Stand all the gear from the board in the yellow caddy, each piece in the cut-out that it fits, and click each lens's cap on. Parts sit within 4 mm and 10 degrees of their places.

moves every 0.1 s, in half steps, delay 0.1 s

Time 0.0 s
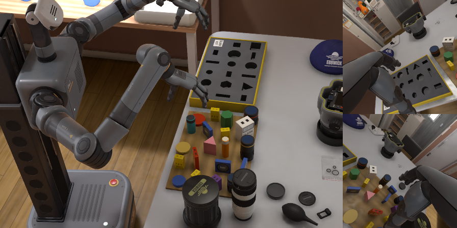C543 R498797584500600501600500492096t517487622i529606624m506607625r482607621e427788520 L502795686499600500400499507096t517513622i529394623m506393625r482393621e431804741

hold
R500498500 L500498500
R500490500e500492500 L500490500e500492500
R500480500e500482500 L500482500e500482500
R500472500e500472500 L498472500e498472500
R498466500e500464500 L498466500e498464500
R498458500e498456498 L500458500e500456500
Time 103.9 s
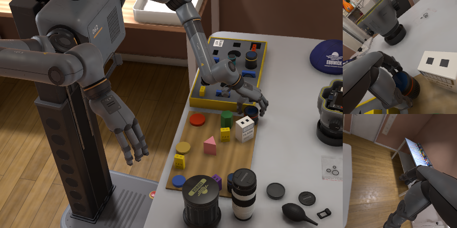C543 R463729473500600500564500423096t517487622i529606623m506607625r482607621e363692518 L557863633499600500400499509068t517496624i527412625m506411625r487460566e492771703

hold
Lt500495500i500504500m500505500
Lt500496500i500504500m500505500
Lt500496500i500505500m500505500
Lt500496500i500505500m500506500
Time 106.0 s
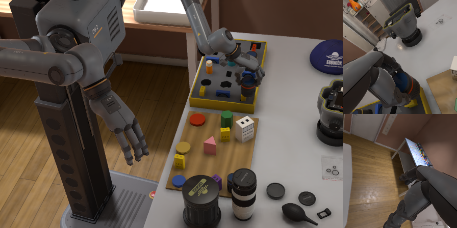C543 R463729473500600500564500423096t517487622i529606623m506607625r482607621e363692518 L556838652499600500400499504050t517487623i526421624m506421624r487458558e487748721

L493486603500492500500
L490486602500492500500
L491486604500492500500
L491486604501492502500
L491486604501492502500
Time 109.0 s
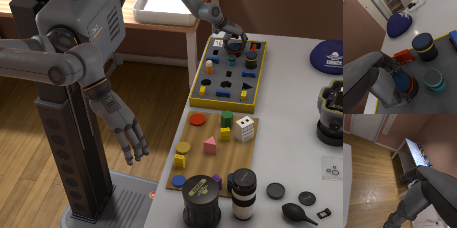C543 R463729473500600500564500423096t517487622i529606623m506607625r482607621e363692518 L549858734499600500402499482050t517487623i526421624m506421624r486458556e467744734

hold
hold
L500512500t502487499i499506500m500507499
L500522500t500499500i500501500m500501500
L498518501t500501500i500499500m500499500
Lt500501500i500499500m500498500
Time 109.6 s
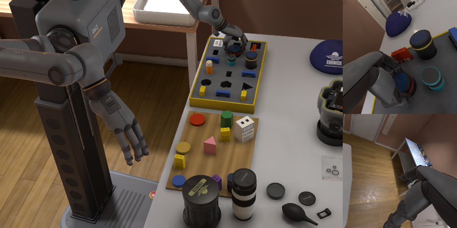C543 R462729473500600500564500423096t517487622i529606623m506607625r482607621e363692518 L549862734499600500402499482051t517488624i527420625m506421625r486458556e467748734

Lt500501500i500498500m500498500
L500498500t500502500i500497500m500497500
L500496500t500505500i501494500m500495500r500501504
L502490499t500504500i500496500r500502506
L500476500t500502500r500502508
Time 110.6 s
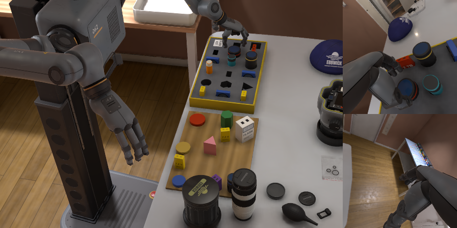C543 R463729473500600500564500423096t517487622i529606623m506607625r482607621e363692518 L548850730499600501401500484063t517493623i527414625m506414625r487460566e468734735

L484468405501516502500
L485488398499518502500
L484502395498518501500
L484510396498518501500
L484514395500518500500e519528493
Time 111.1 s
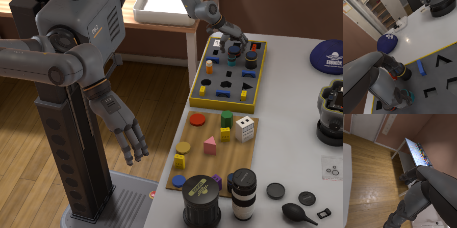C543 R462729473500600500564500423096t517487622i529606623m506607625r482607621e363692518 L545842705499600501400499498062t517493623i527414625m506414625r487460567e471726734

L486514394500518500500e525532491
L486512394500518500500
L484512395498518501500
L484512395498518501500
L484512395500518500500
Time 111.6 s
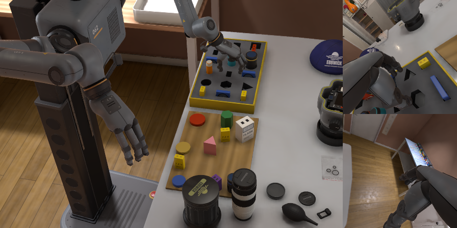C543 R463729473500600500564500423096t517487622i529606623m506607625r482607621e363693518 L540846677499600501401499515062t517493623i527414625m506414625r487460567e476736731

L484512396500518500500
L484512396498518501500e531550469
L484512396498516501500e534548464
L484514396500516500500e533550460
L485514407500516500500e528548459
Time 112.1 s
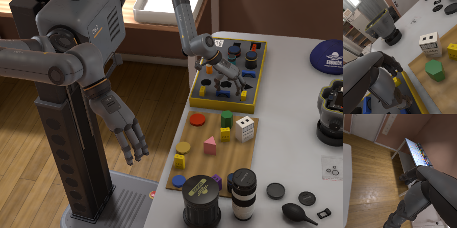C543 R463729473500600500564500423096t517487622i529606623m506607625r482607621e363692518 L536849648499600500405499531062t517493623i527414625m506414625r487460567e484749724

L486514419500514500500e523542463
L491518444e516534469
L495522466498504499500
L498514484
L499504496500500500500
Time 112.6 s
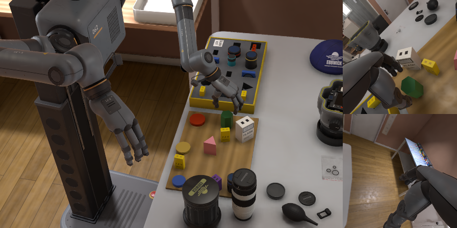C543 R463729473500600500564500423096t517487622i529606623m506607625r482607621e363692518 L533853630499600501408498540062t517493623i527414625m506414625r487460567e489760715

hold
hold
L500510500500498500500t500497500i500503500m500503500
L500520500t500496500i500502500m500502500
L500532500500498500500t500488500i500505500m500505499r500500498
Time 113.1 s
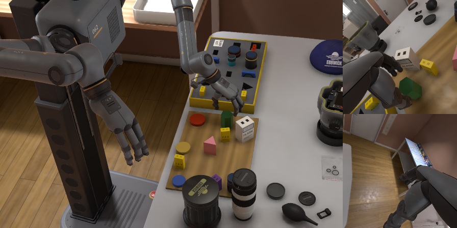C543 R462729473500600500564500423096t517487622i529606623m506607625r482607621e363692518 L533855629499600500408499540062t517492624i527415625m506414625r487460567e489761714

L502536499t500498500i500501500m500501500r500499500
L502530501t500501500i500501500m500501500r500500501
L500518500r500500501
hold
hold
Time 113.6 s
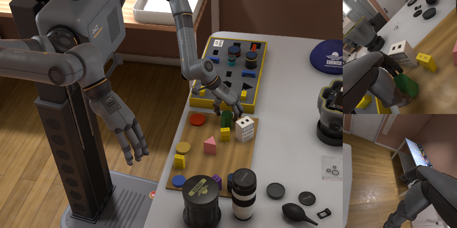C543 R463729473500600500564500423096t517487622i529606623m506607625r482607621e363692518 L533863629499600500408499539054t517488624i527418625m506417624r487460567e488766712

hold
Lt500495500i500505500m500505500
hold
Lt500495500i500505500m500505500
Lt500496500i500505500m500505500
Lt500496500i500505500m500505500
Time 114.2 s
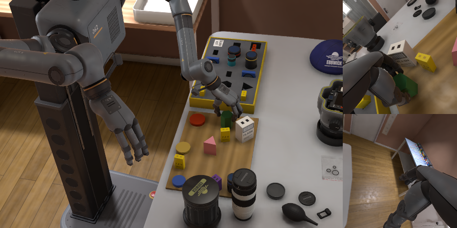C543 R463729473500600500564500423096t517487622i529606623m506607625r482607621e363692518 L533863629499600500408499539046t517485624i526422625m506422625r487460567e488766711

Lt500496500i500505500m500505500
Lt500501500i499505500m500505500
Lt500495499i500502499m500502499r500500499
Lt501488498i500504499m500504499r500500497
Lt501482497i500505499m500505498
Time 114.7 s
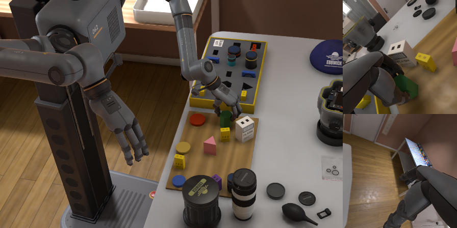C543 R463729473500600500564500423096t517487622i529606623m506607625r482607621e363692518 L533863629499600500408499539040t517483624i526427625m506427625r487460566e488766711

L501490502i500507499r500500497
L501474502t501484497i499509499m500508498r500500497
L501456512r500500497
L500442529500498500500r500500497e501448533
L501436549500496500500r500500497e493434543
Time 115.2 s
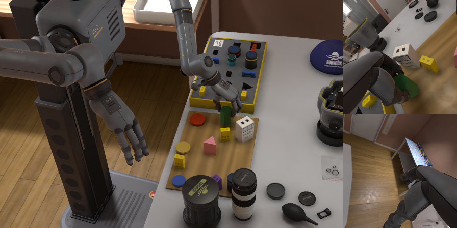C543 R463729473500600500564500423096t517487622i529606623m506607625r482607621e363692518 L533858630499600500408499539038t517481623i526427625m506427625r487460562e488763714

L504438569500494500500e481426551
L504444582500492500500r500499497e474422549
L503450588500492500500
L504464592500492500500
L505482596501490502500r500499499
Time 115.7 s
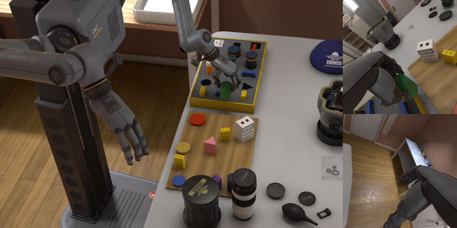C543 R463729473500600500564500423096t517487622i529606623m506607625r482607621e363692518 L534842649499600500406499534038t517481623i526427625m506427625r487459558e483743726

L506498598501490502500
L504512598500490500500
L504526590500492500500
L503538574500494500500
L503542551
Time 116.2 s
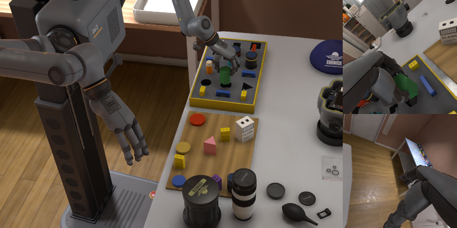C543 R462729473500600500564500423096t517487622i529606623m506607625r482607621e363692518 L535844676499600500403499525038t517481623i526427625m506427625r487458557e474732732

L501538527500498500500
L501524510
L501510502
hold
hold
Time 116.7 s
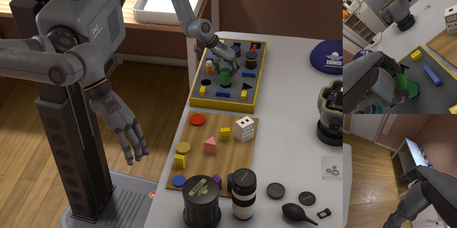C543 R463729473500600500564500423096t517487622i529606623m506607625r482607621e363692518 L536851682499600500403499524038t517481623i526427625m506427625r487458557e473737733

hold
L502506499
L502514499498500499500e505512496
L502520499e501518498
L502522499e499520498
L500526500
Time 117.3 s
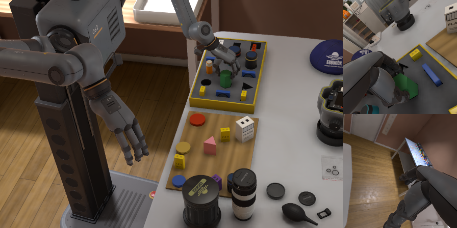C543 R463729473500600500564500423096t517487622i529606623m506607625r482607621e363692518 L536854681499600499403500524038t517481623i526427625m506427625r487458557e473739732

L500530500
L500520500
hold
hold
hold
L498512501t501492499i500504499m500504499
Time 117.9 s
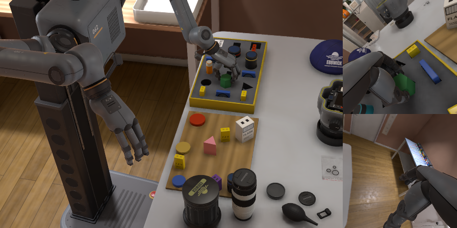C543 R463729473500600500564500423096t517487622i529606623m506607625r482607621e363692518 L536859681499600499403500524038t517481623i526427625m506427625r487458557e473744732

L500522500t499500500i500501500m500501500
L500516500t500501500i500499500m500499500
L500504500t500501500i500498500m500498500
Lt500501500i500497500m500497500
Lt500502500i500497500m500497500
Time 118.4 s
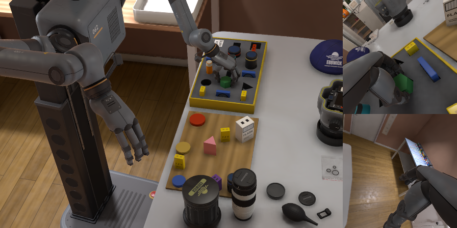C543 R463729473500600500564500423096t517487622i529606623m506607625r482607621e363692518 L536862682499600499403500524042t517483624i526426625m506425625r487458557e473747731

L500496500t500505500i501494500m500495500r500501504
L500490500t500503500r500502506
L500476500i500497500r500502507
L499462496r500501506
L498450476500504500500
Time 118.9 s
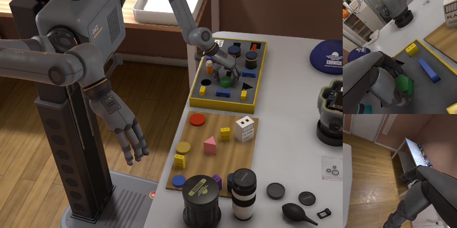C543 R463729473500600500564500423096t517487622i529606623m506607625r482607621e363692518 L536860681499600499403500524051t516487624i527419625m506420625r487460562e473745732

L493450450500508500500
L489466422500512500500r500500501
L486484402500516500500e532512481
L486490394500520500500e535526476
L488490394502520499500e534532474
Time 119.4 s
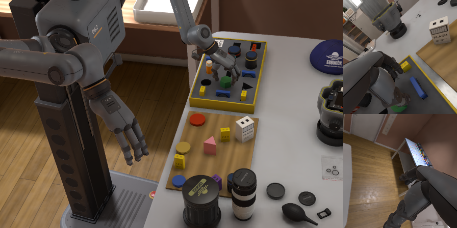C543 R462729473500600500564500423096t517487622i529606623m506607625r482607621e363692518 L534850666499600499405500532051t516487624i527419625m506419625r487460566e477740730

L486492394502520499500e535536470
L484492395500520500500
L484492395500520500500
L486492394500518500500
L486492394500518500500
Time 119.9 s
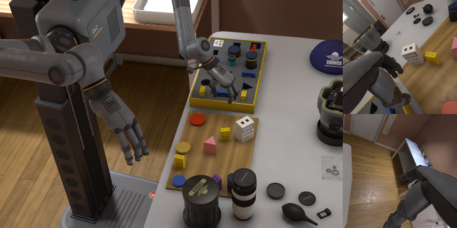C543 R462729473500600500564500423096t517487622i529606623m506607625r482607621e363692518 L530848637499600500413500549051t516487624i527419625m506419625r487460566e486750722

L486494394500520500500e542532443
L486498396500520500500e543530437
L486502394500520500500e539534431
L486506394498520501500e534534427
L486508394498518501500e531530423
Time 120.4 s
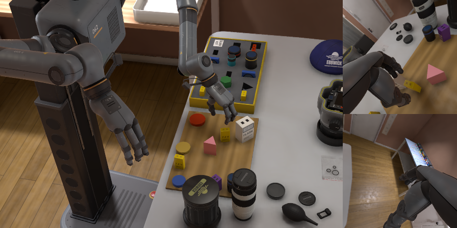C543 R463729473500600500564500423096t517487622i529606623m506607625r482607621e363692518 L526847609499600500423499564051t516487624i527419625m506419625r487460566e497760706

L484508395500518500500
L486508394500520500500
L486508396500520500500
L484508396500520500500e517514408
L484508395499518498500e512508406
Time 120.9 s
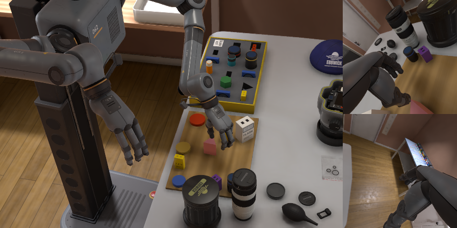C543 R463729473500600500564500423096t517487622i529606623m506607625r482607621e363692518 L522850580499600500436499577051t516487624i527419625m506419625r487460566e504767683

L486508396498518499500
L487510406498518501500
L489512420500514500500
L493516444500508500500
L495518466
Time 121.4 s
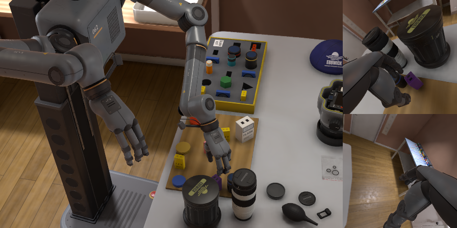C543 R463729473500600500564500423096t517487622i529606623m506607625r482607621e363692518 L519852554499600501449499586051t516487624i527419625m506419625r487460566e505769659

L498512486498502499500
hold
hold
hold
L502508499t500497500i500503500m500503500
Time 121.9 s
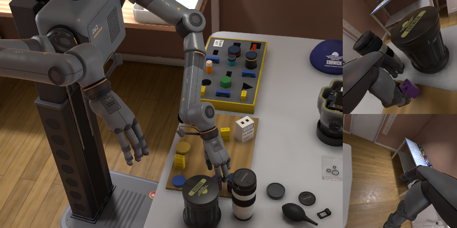C543 R463729473500600500564500423096t517487622i529606623m506607625r482607621e363692518 L518855550499600500451500587051t516487624i527419625m506419625r487460566e503771654

L502518499i500502500m500502500
L500530500500502500500t501491499i500504499m500504499r500499499
L501534502t500499500i500502500m500501500r500500501
L501528502t501494499i500504499m500504499r500500499
L500516500t500502500i500500501m500501500r500500501
